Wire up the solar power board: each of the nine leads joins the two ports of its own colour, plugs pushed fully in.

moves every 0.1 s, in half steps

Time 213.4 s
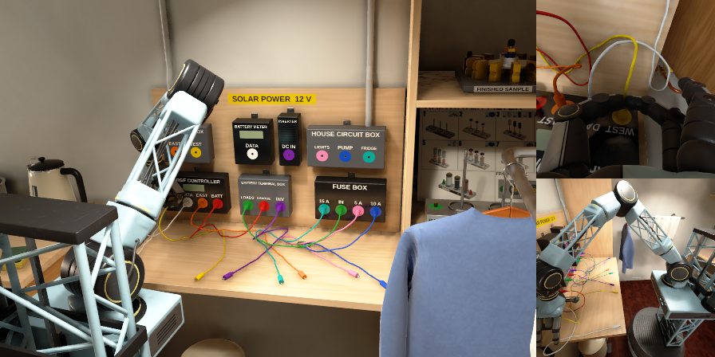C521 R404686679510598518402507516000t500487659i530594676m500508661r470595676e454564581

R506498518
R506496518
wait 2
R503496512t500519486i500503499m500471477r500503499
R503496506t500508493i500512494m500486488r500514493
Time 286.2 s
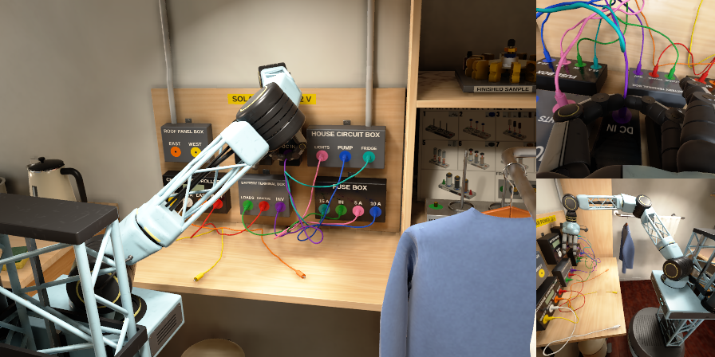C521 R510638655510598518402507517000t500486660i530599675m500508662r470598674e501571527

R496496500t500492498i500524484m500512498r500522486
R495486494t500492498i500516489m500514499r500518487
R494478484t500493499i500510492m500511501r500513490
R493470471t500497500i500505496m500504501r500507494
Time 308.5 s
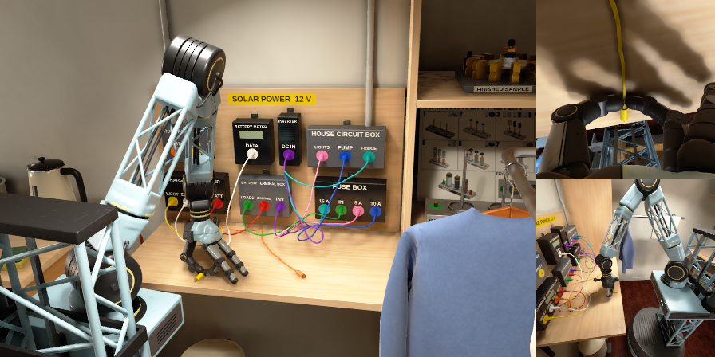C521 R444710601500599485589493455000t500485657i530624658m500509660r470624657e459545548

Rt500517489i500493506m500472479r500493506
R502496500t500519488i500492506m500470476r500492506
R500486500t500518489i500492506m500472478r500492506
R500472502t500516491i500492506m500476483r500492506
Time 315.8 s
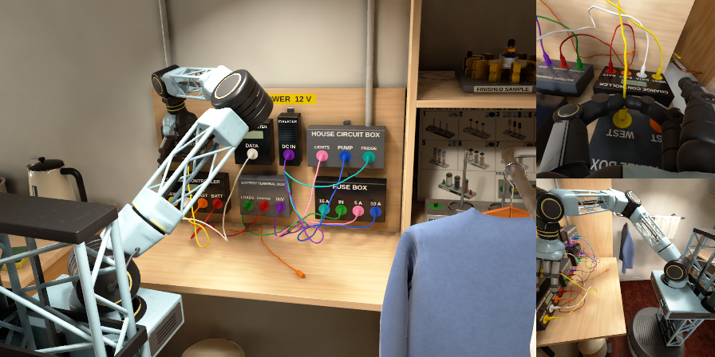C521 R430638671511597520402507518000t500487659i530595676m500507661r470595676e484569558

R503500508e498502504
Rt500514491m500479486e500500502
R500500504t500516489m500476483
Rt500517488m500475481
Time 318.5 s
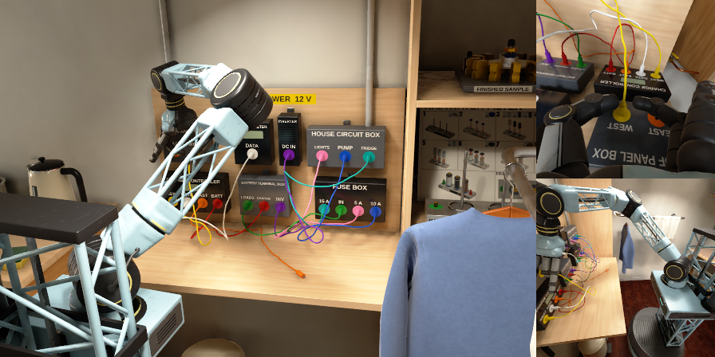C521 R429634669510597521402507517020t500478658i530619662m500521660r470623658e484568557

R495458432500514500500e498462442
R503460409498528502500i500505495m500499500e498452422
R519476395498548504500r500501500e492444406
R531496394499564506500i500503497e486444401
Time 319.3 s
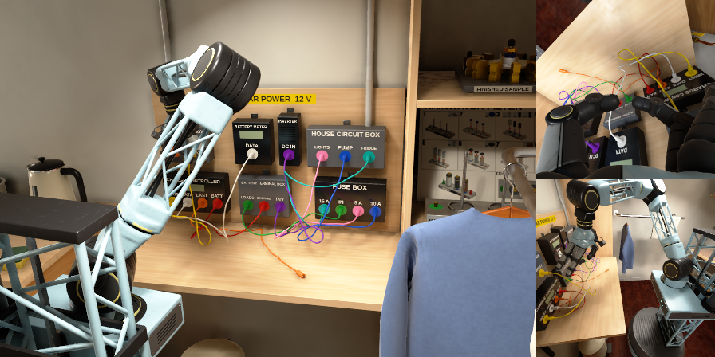C521 R440632632518598511439502580018t500478658i530625657m500520660r470625657e478549524

R552530418500574504500e469466429
R552534422500574504500e467468433
R555538424500574502500e462468440
R557540426500574502500e460472446
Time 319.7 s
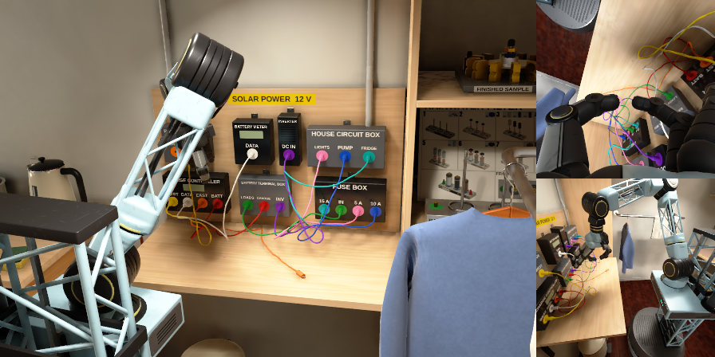C521 R451639616519598502487500599018t500478658i530625657m500520660r470625657e471542509

R557544428502572502500e461474450
R559548430502572502500e462476458
R561552431502572500500e461478468
R564558435502572500500e464482478
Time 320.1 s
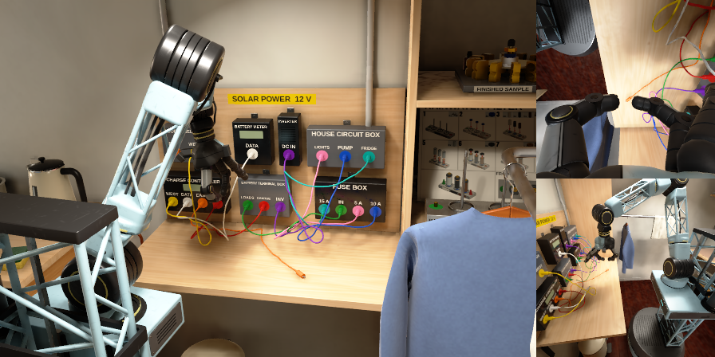C521 R463649602518598495537498593018t500478658i530625657m500520660r470625657e464537500

R566566437502572500500e469486487
R570574439502572500500e480490498
R575582446504568498500e499500508
R576590454504564498500e520510518
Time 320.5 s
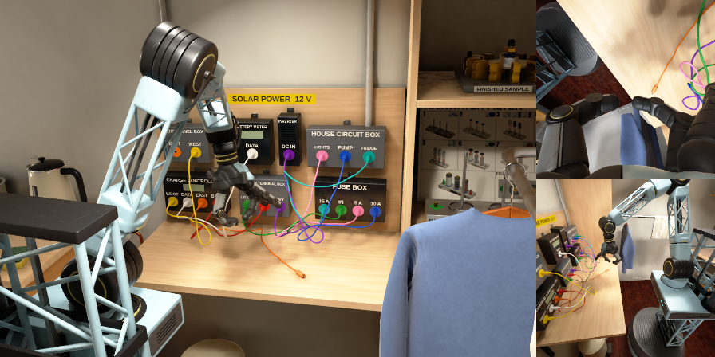C521 R475663591514598489573497568018t500478658i530625657m500520660r470625657e460535500

R577598466504556498500e545524528
R576602476504546498500e564534532
R577604488504534496500e576544534
R578602496504526496500e580552534
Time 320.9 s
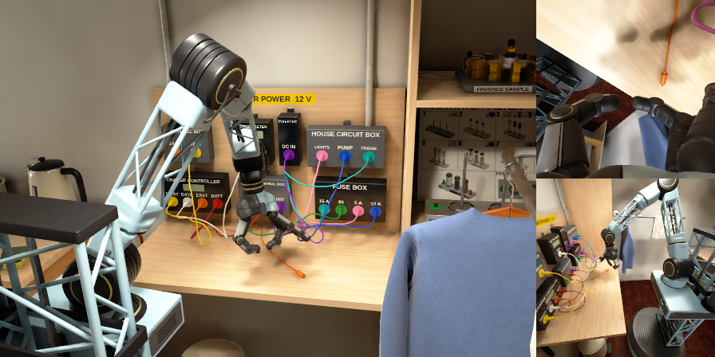C521 R493686585511599487593495537018t500478658i530625657m500520660r470625657e472542505

R575590506504514496500e575556530
R567570511502506498500e565552526
R549546511e544536518
R531528509e525522511
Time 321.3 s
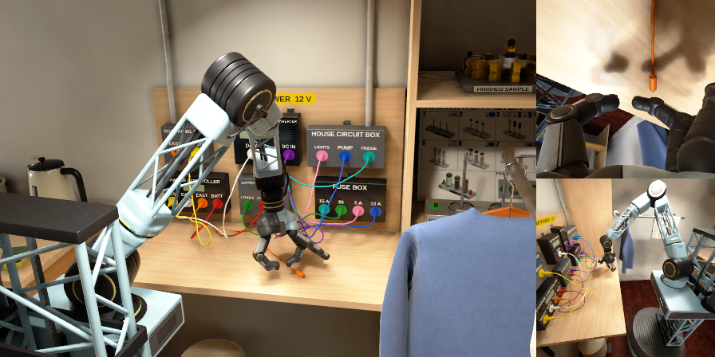C521 R505699587510599487595495531018t500478658i530625657m500520660r470625657e486552510

R515514507e511510505
R509504505e504504502
R504502502e502500500
Re500498500
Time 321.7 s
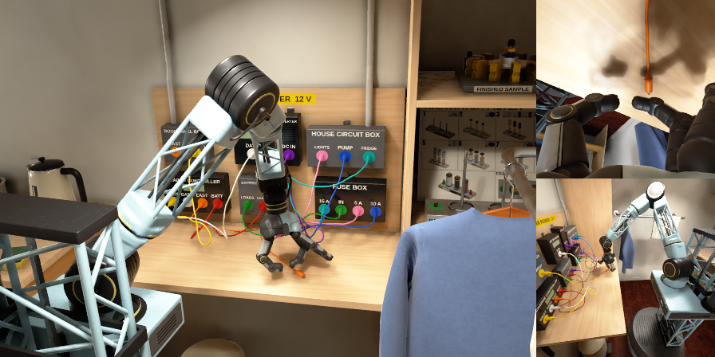C521 R507700587511599487595494532018t500478658i530625657m500520660r470625657e488554511

hold
hold
hold
R503506508502498500500
R508512517504498500500
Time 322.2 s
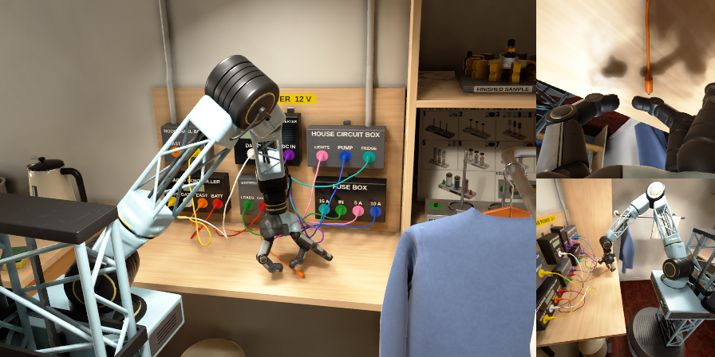C521 R507700588511599488594493532018t500478658i530625657m500520660r470625657e488554511

R513520527504496500500
R515524533504496500500e528528515
R518522534504496500500
R519518532
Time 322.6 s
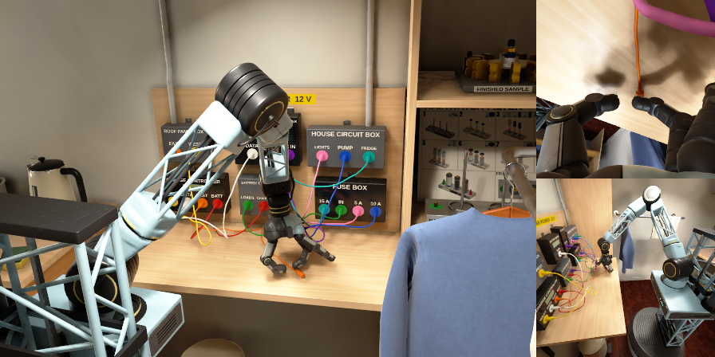C521 R510705594511599490594493534018t500478658i530625657m500520660r470625657e493559514

R521514528
R519518526
R514520517
R507520507
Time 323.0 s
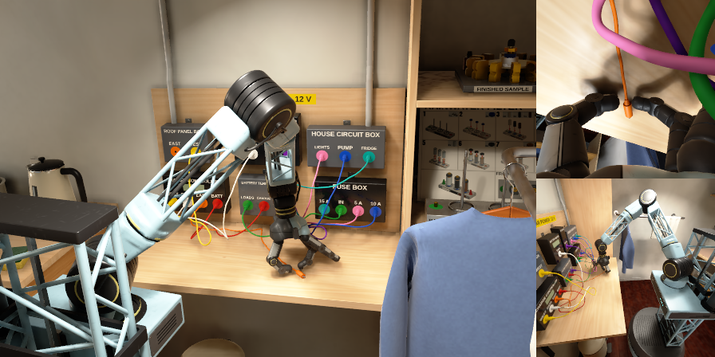C521 R514708599511599491594493535018t500478658i530625657m500520660r470625657e496564518

R500514502
hold
hold
Rt500500501m500498500
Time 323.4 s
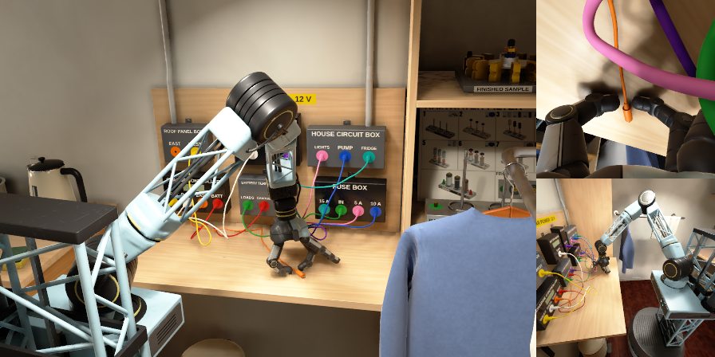C521 R514710599511599491593493535017t500479657i530625657m500520660r470625657e497564519

Rt500504501m500495500
R502504500500500500500m500495500
Rm500495500
Rt500503501m500495500
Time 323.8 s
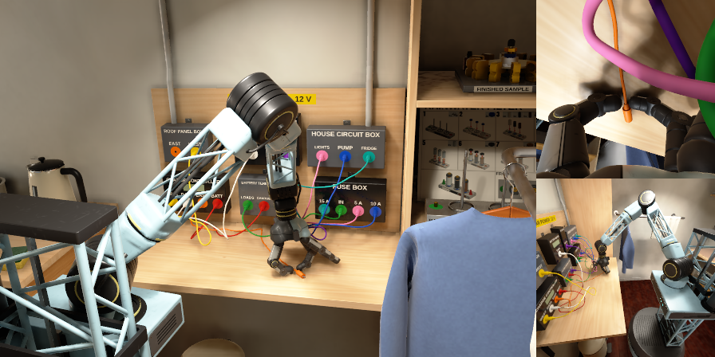C521 R514710599511599491593493535009t500483657i530625657m500514660r470625657e497565519

Rm500495500
R502502498t500503501m500495500
Rt500503501m500495500
Rt500503501m500495500
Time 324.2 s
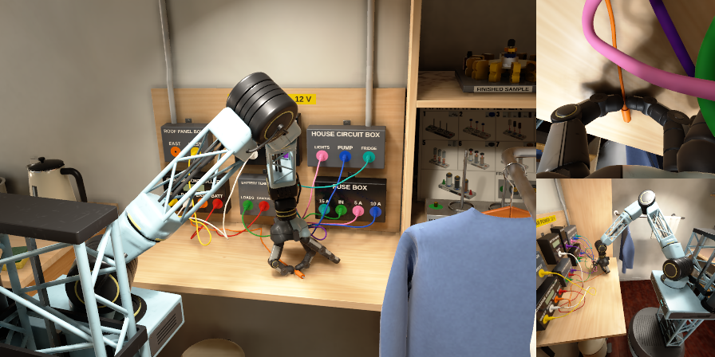C521 R514710599511599491593493535001t500485657i530625657m500509660r470625657e497564519

Rt500504501m500499500
Rt500501500
Rt500507496i500497503m500487492r500498502
Rt500513491i500493506m500476483r500494505
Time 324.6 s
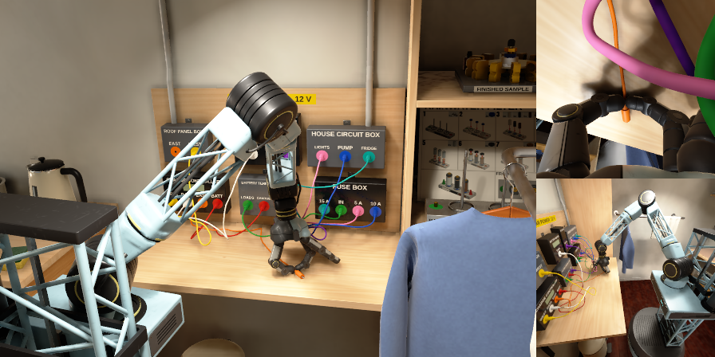C521 R514710599511599491593493535000t500487657i530624658m500508660r470624658e497564519

Rt500519487i500493506m500468475r500491508
R502500498i500492506r500491507
R500490498t500515491i500492506m500474481r500492506e501498492
R496478496t500512493i500492506m500479485r500492506
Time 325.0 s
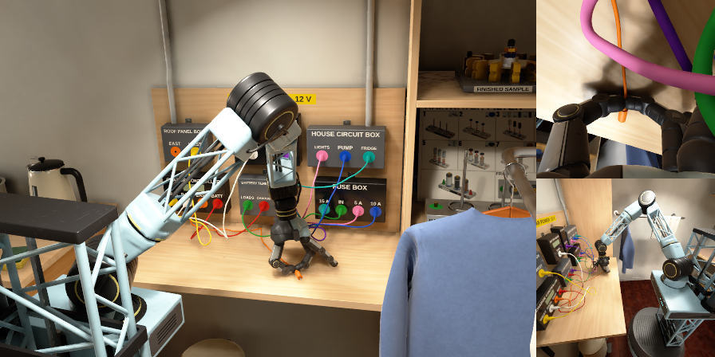C521 R514709599511599491593493535000t500488656i530614665m500506660r470614666e497564518

R487472487t500509495i500492505m500483489r500492505
R476474478t500507497i500492505m500487493r500492505
R465474467t500504498i500492505m500491495
R462474464t500502499i500493504m500494497r500497502e467464471
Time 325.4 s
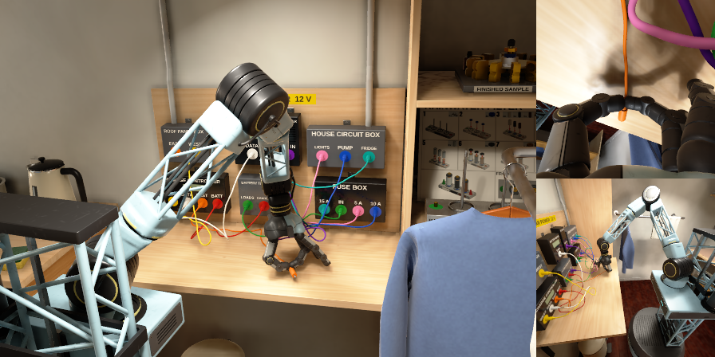C521 R509703594511599491593492535000t500487657i530605671m500506660r470606671e492559515

R465474469i500501500r500501499e471470473
R473478477t500503499i500506496m500494497r500504497
R485486489i500509494r500507495
R494494497i500507495r500507496
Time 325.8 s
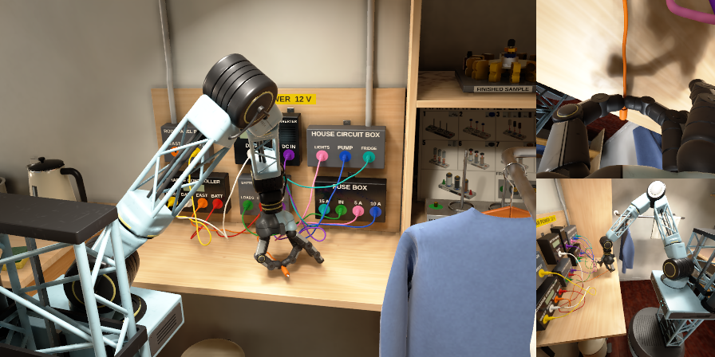C521 R504699590512599491593492535000t500486658i530610668m500507661r470610668e487553511

Ri500505497r500505497
R502500500i500503498r500503498
hold
R494498499
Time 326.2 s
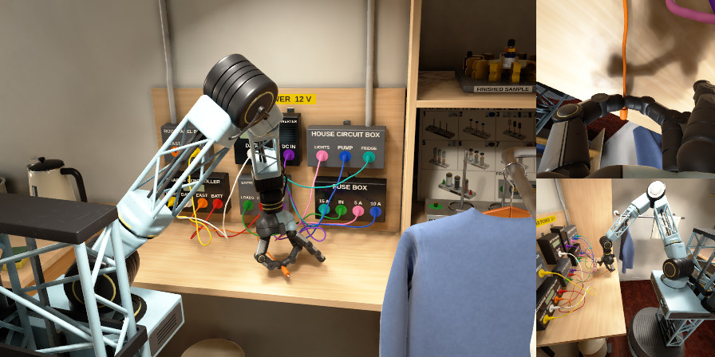C521 R504699590511599491593493535000t500486658i530613666m500507661r470614666e487554511

R481498494
R457494488
R430492485e468472499
R408490483e458468504
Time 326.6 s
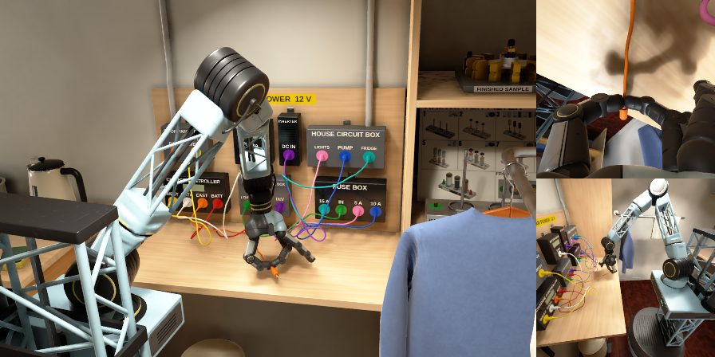C521 R494698588512599491593492535000t500486658i530614666m500507661r470614666e483550511

R392490485500498500500e451464509
R382490490500496502500i500501500e447464517
R379490498498494502500e450470523
R380492506498494502500i500501499r500501499e455476531
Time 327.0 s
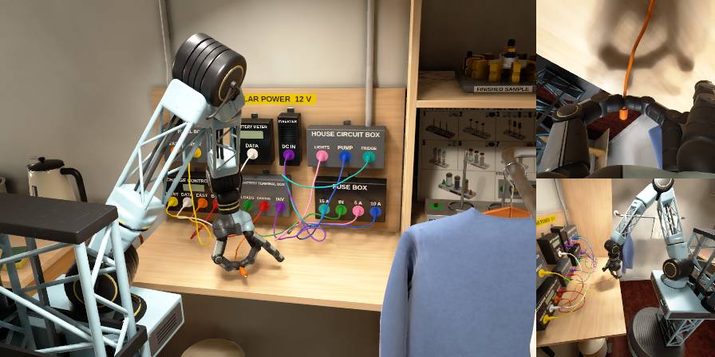C521 R471696586512599491592492538000t500486658i530615665m500507661r470614666e472543514

R379492512498492502500i500502498r500502499e461482536
R379490516500490502500r500502498e466486540
R381488520500486502500r500502499e470490541
R382486526498482502500r500501499e472494543
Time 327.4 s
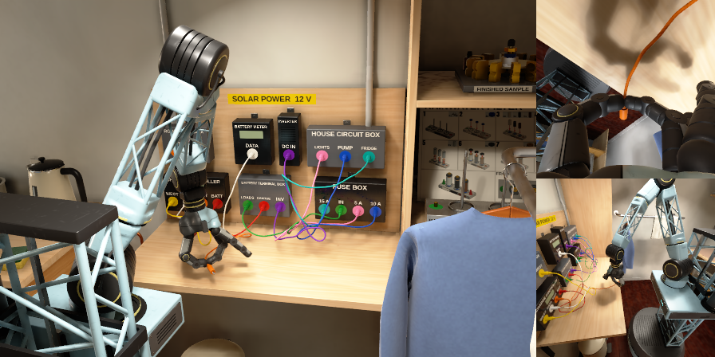C521 R447694590513599492589492545000t500486658i530617663m500507661r470617664e463539522

R382484528498478502500e476498545
R382480530498474502500r500503498e479502546
R385476532498470504500e483504548
R387472538496464504500e487508550
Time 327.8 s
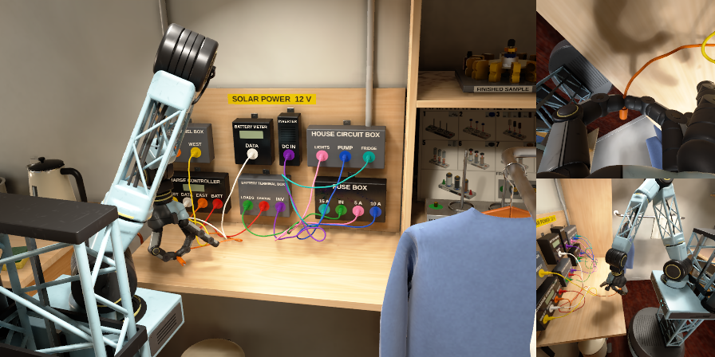C521 R423690596513599493579493561000t500486658i530617663m500507661r470617664e458538532

R390466541496458504500e493512551
R398456545496450502500e501516548
R410448545496442502500e509518545
R426444548496438502500e514522539
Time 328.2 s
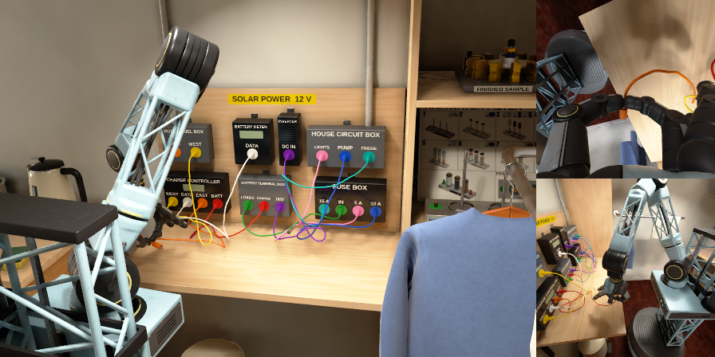C521 R403681605515599496552496585000t500486658i530617663m500507661r470619662e457541541

R441444548496436502500e518524536
R453442549496436500500e521526532
R465442548496436500500e523526530
R477440549496436498500e527528527
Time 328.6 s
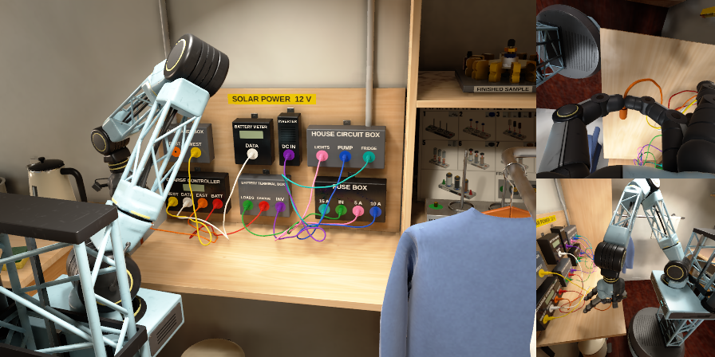C521 R394669615515599500510499600000t500486658i530617663m500507661r470619662e461546548

R487440550496436498500e531528525
R495440551496436498500e532530523
R501440552498438498500e530532521
R505440554498438496500e532532519
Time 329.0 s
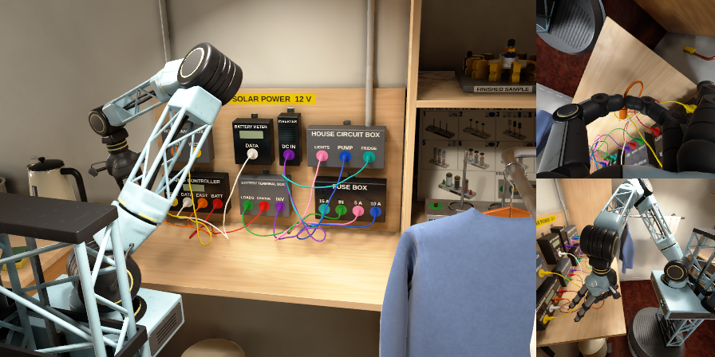C521 R393657625516599504466501594000t500486658i530617663m500507661r470619662e467552552

R512442555500436496500e530532519
R516444557500436496500e532534519
R524444560500436496500e534536519
R528444561499436494500e532538521
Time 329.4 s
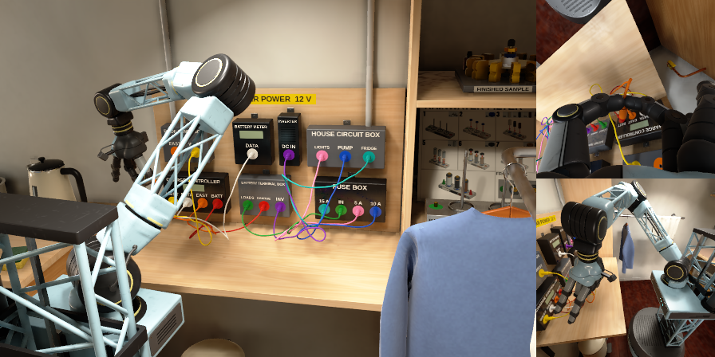C521 R397645637515598510428503570000t500486658i530617663m500507661r470619662e474559556

R533446565499436494500e532538521
R536456573502436496500e531544525
R545472586502438496500e531552531
R548490592502446496500e526554538
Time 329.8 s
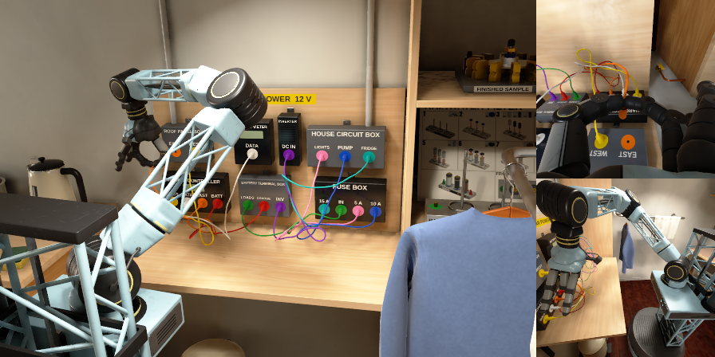C521 R405637652511598516406506533000t500486658i530617663m500507661r470619662e481568561

R539504590502460496500e514548543
R528512574502476498500e504534536
R515512551502490498500e497520526
R507508529
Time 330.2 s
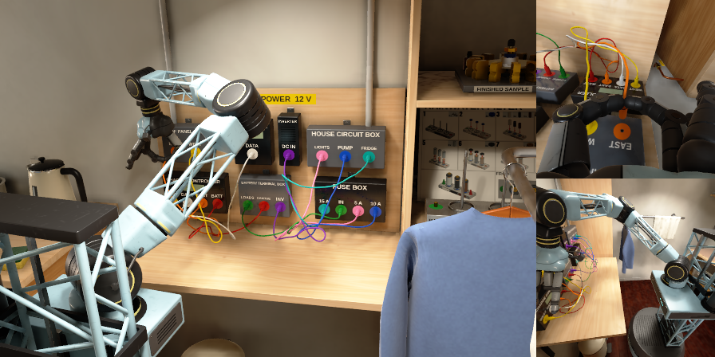C521 R410639666510598518402507518000t500486658i530617663m500507661r470619662e483576569

R503504514
R503502506
R500500502502500500500i500499501r500501499
hold
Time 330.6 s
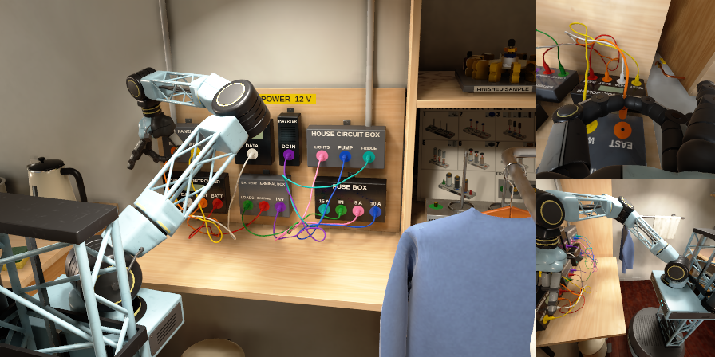C521 R411640667510598519402507518000t500486658i530617663m500507661r470618663e482577570

Ri500498502
Rr500501499
Ri500498501
Ri500500499
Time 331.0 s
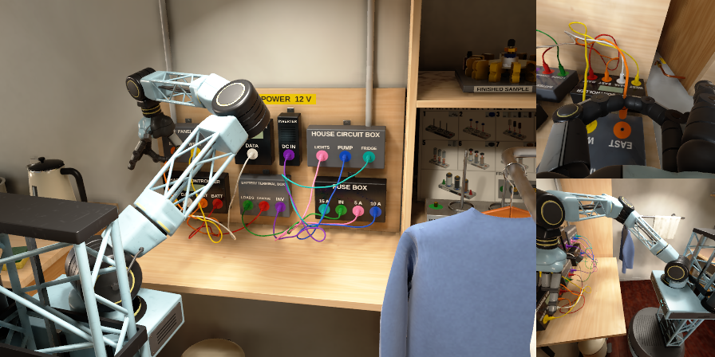C521 R410640667510598519402507518000t500486658i530614665m500507661r470616665e482577570

Ri500500499
Ri500501500
R500498502i500500501
R501496512506500499500
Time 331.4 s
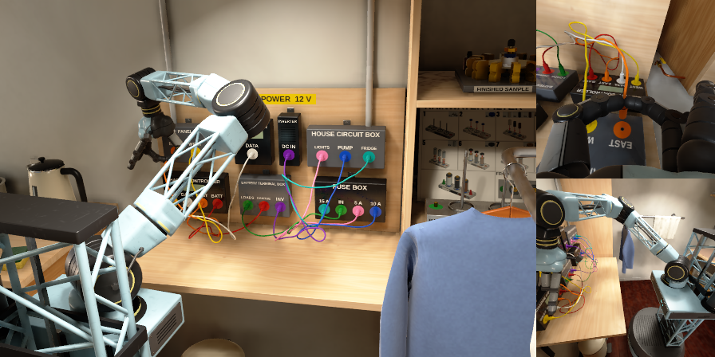C521 R411639667510598519402507518000t500486658i530616665m500507661r470615665e482576570

R500492522512500499500i500501499
R502492524512500499500i500503498
R502496522
R504500520i500500499e497508510
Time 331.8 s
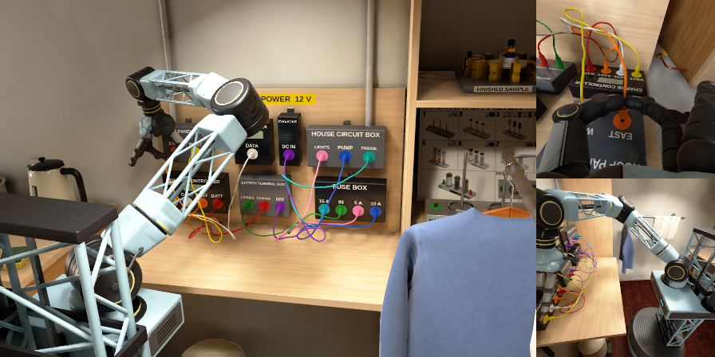C521 R411638672511596525402507519000t500486658i530618663m500507661r470615665e482576569

R504500518i500499500e495510515
R504500516i500499501
R503498512i500498501
R503500508
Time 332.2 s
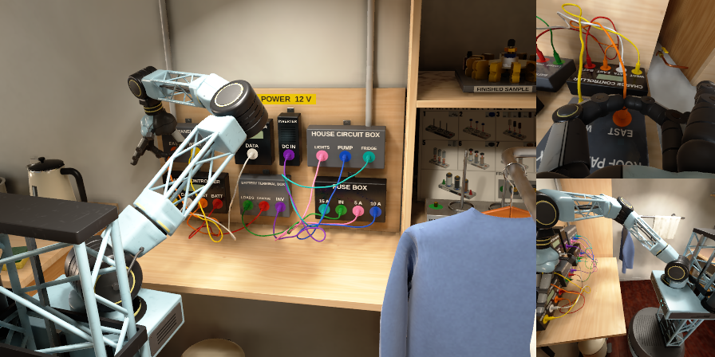C521 R411638675511596525402507518000t500486658i530615665m500507661r470615665e481577572

Ri500499501
Ri500501500r500504497
Ri500501500
R502500502i500502498
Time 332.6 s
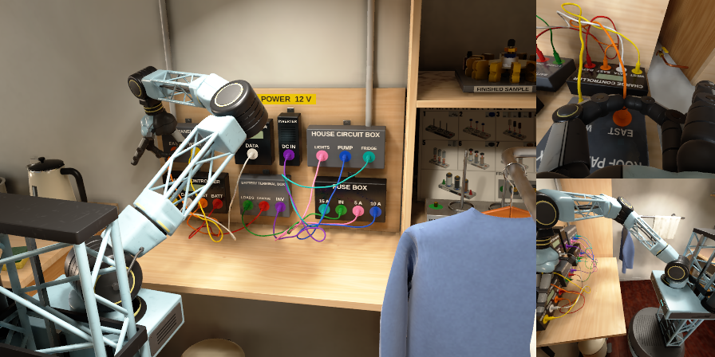C521 R412638675511596525402507518000t500486658i530616664m500507661r470618663e481577572

Ri500504497r500503498
hold
hold
R503500508500498498500r500502498
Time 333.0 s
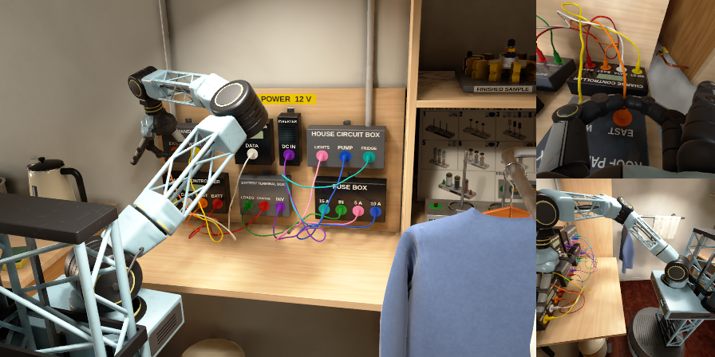C521 R412638675511596525402507518000t500486659i530618663m500507661r470618663e481577572

R505500514500496498500
R504500518500496500500i500502498
R504500518
R506502518
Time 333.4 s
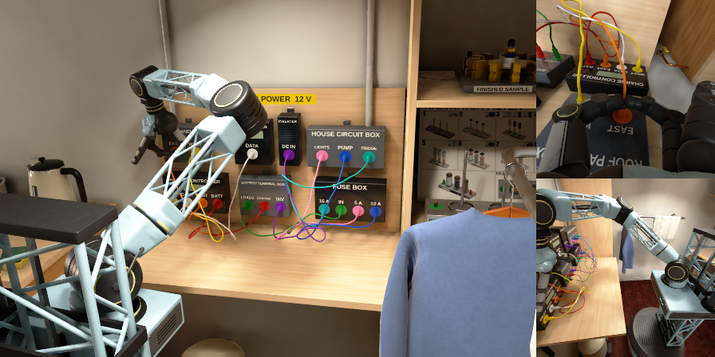C521 R412638677511596525402507516000t500486659i530618663m500507661r470617664e481578573

R503500514
R505500514t500505497
Ri500503497m500492495r500503497
hold
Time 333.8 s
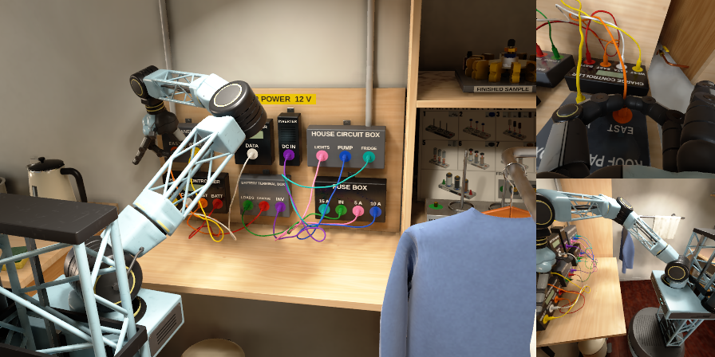C521 R412638678511596525402507516000t500486659i530616665m500508661r470616664e480578573

Rt500506496i500503498m500490494r500503498
hold
Rt500507496i500504497m500488494r500504497
Rt500508495m500487493r500502498
